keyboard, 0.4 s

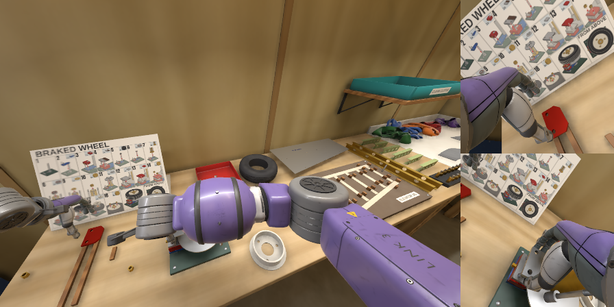R -178 443 269, 1 100 0, -31 0 95, 55, tips 14 12 124, 23 82 125, 5 82 125, -10 43 56. L -486 461 303, 0 100 -1, 32 -1 -95, 76, tips 15 -1 124, 24 -92 126, 6 -92 125, -10 -40 66. Base. Head 1 33. Camera 1372, 0 54 84, 100 0 0

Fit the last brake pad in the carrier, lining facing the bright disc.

R> a2 f8 w1 k3 e1 j1 x15
